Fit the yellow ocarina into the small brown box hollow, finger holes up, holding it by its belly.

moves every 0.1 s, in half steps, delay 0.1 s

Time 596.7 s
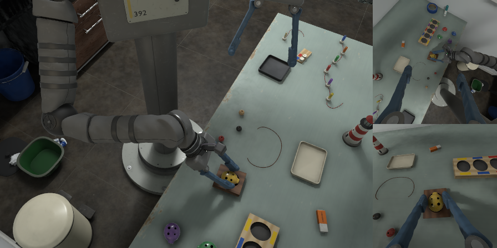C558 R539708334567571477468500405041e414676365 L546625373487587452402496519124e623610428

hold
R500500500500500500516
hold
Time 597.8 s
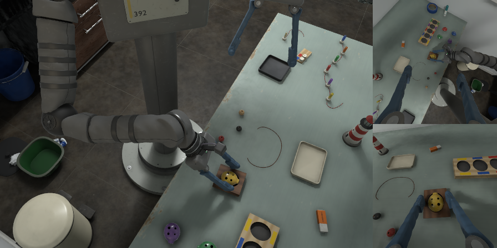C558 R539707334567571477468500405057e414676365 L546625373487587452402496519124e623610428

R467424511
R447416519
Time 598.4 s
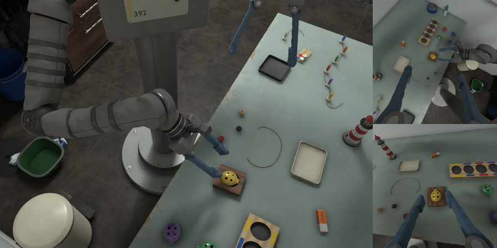C558 R527689338567570477467500406057e405670360 L546625373487587452402496520124e623610428

R480484508
hold
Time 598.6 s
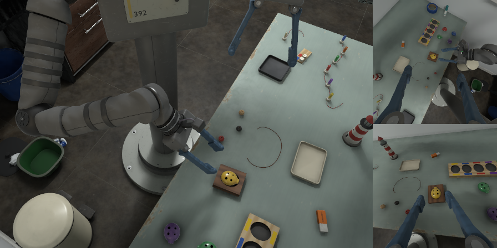C558 R524687339567570477467500405057e402669360 L546625373487587452402496520124e623610428

hold
hold
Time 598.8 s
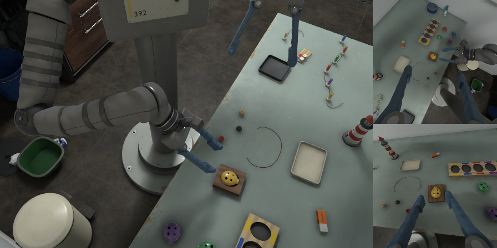C558 R523686339567571477468500405057e401668360 L546625373487587452402496519124e623610428

hold
hold
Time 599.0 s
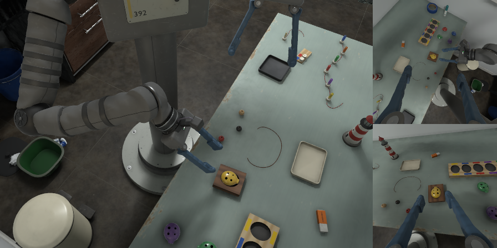C558 R523686339567571477468500405057e401668360 L546625373487587452402496519124e623610428

hold
hold
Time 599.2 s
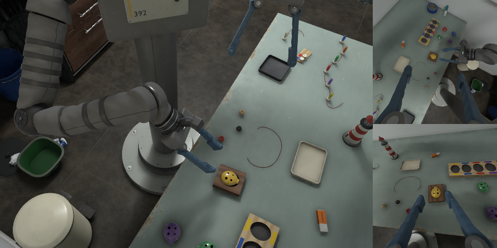C558 R523686339567571477468500405057e401668360 L546625373487587452402496519124e623610428

hold
hold
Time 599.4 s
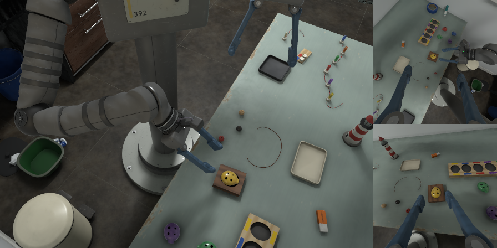C558 R523686339567571477468500405057e401668360 L546625373487587452402496519124e623610428

done
